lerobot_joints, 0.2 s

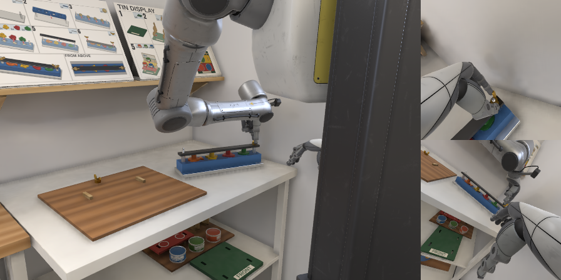R joints -34 13 -29 133 -4 -41 1, 357 -160 61, 31 12 -94, 88 32 34, 104, tips 9 -10 133, 25 112 135, 7 113 135, -11 113 131. L joints 45 14 -68 87 8 -65 77, 641 -111 101, 8 -18 -98, -98 18 -11, 11, tips 15 -32 134, 16 -70 135, 7 -47 79, -10 -43 70. Torso joints 903. Base. Camera -486 400 415, 93 -27 -25, -28 -96 2
{"right_j1.pos": -34.0, "right_j2.pos": 12.6, "right_j3.pos": -28.8, "right_j4.pos": 133.1, "right_j5.pos": -3.8, "right_j6.pos": -40.9, "right_j7.pos": 0.8, "right_grip.pos": 100, "right_thumb_x.pos": 8.8, "right_thumb_y.pos": -10.0, "right_thumb_z.pos": 133.1, "right_index_x.pos": 24.9, "right_index_y.pos": 112.3, "right_index_z.pos": 134.9, "right_middle_x.pos": 6.5, "right_middle_y.pos": 112.7, "right_middle_z.pos": 135.3, "right_ring_x.pos": -11.4, "right_ring_y.pos": 113.1, "right_ring_z.pos": 131.3, "left_j1.pos": 45.3, "left_j2.pos": 13.5, "left_j3.pos": -67.9, "left_j4.pos": 87.1, "left_j5.pos": 7.9, "left_j6.pos": -65.0, "left_j7.pos": 76.6, "left_grip.pos": 10, "left_thumb_x.pos": 15.5, "left_thumb_y.pos": -31.6, "left_thumb_z.pos": 134.0, "left_index_x.pos": 16.2, "left_index_y.pos": -70.3, "left_index_z.pos": 135.0, "left_middle_x.pos": 6.9, "left_middle_y.pos": -47.0, "left_middle_z.pos": 78.6, "left_ring_x.pos": -10.4, "left_ring_y.pos": -43.5, "left_ring_z.pos": 70.0, "t1.pos": 902.5, "forward.pos": 0.0, "left.pos": 0.0, "turn_left.pos": 0.0}

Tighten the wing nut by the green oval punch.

{"right_j1.pos": -34.0, "right_j2.pos": 12.6, "right_j3.pos": -28.8, "right_j4.pos": 133.1, "right_j5.pos": -3.8, "right_j6.pos": -40.9, "right_j7.pos": 0.8, "right_grip.pos": 100, "right_thumb_x.pos": 8.8, "right_thumb_y.pos": -9.9, "right_thumb_z.pos": 133.1, "right_index_x.pos": 24.9, "right_index_y.pos": 112.2, "right_index_z.pos": 134.9, "right_middle_x.pos": 6.5, "right_middle_y.pos": 112.7, "right_middle_z.pos": 135.4, "right_ring_x.pos": -11.4, "right_ring_y.pos": 113.0, "right_ring_z.pos": 131.4, "left_j1.pos": 46.5, "left_j2.pos": 16.0, "left_j3.pos": -68.7, "left_j4.pos": 88.0, "left_j5.pos": 12.8, "left_j6.pos": -59.1, "left_j7.pos": 70.3, "left_grip.pos": 0, "left_thumb_x.pos": 16.5, "left_thumb_y.pos": -45.4, "left_thumb_z.pos": 129.9, "left_index_x.pos": 18.8, "left_index_y.pos": -55.1, "left_index_z.pos": 131.2, "left_middle_x.pos": 6.8, "left_middle_y.pos": -47.0, "left_middle_z.pos": 75.7, "left_ring_x.pos": -10.4, "left_ring_y.pos": -43.5, "left_ring_z.pos": 67.0, "t1.pos": 902.6, "forward.pos": 0.0, "left.pos": 0.0, "turn_left.pos": 0.0}
